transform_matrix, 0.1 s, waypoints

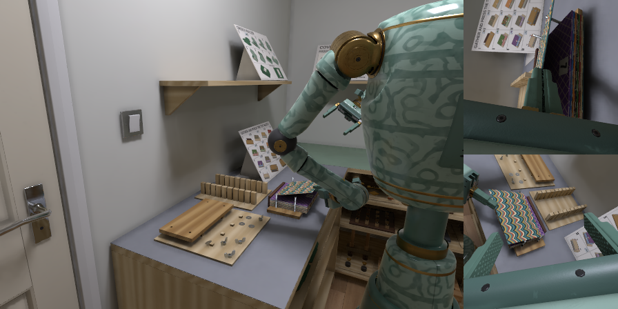R 469 151 330, -39 77 -50, 56 63 54, 110. L 275 250 102, 91 36 -23, -16 -21 -96, 1. Base. Camera -780 484 507, 96 9 -25, 10 -100 0
right matrix: -0.729 0.564 -0.387 0.469 0.075 0.628 0.774 0.151 0.680 0.536 -0.500 0.330; gripper: 0.110
left matrix: 0.392 -0.161 0.906 0.275 -0.910 -0.212 0.356 0.250 0.135 -0.964 -0.230 0.102; gripper: 0.001
base: 0.000 0.000 0.000

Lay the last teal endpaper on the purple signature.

right matrix: -0.730 0.561 -0.389 0.469 0.075 0.632 0.772 0.151 0.679 0.535 -0.503 0.330
left matrix: 0.403 -0.101 0.910 0.273 -0.898 -0.238 0.371 0.248 0.179 -0.966 -0.187 0.092; gripper: 0.000
base: 0.000 0.000 -0.001
